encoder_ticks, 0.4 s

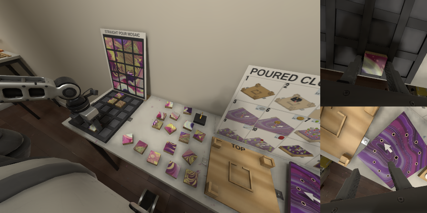R joints 78 87 -71 133 -85 96 3, 296 -324 132, 0 0 -100, 69 -72 0, 58. L joints 52 106 -76 126 85 -66 21, 252 433 27, 0 0 -100, -1 -100 0, 49. Torso joints 377. Base. Head 25 44. Camera 114 35 434, 65 30 -69, 42 -91 0
2938,3039,1241,3566,1078,3135,2078,58,2643,3258,1184,3483,3012,1298,2291,49,377,0,0,2048,2332,2548

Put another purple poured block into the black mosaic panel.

2939,3038,1241,3565,1078,3136,2078,58,2660,3263,1236,3515,3047,1233,2344,49,377,0,0,2048,2331,2548
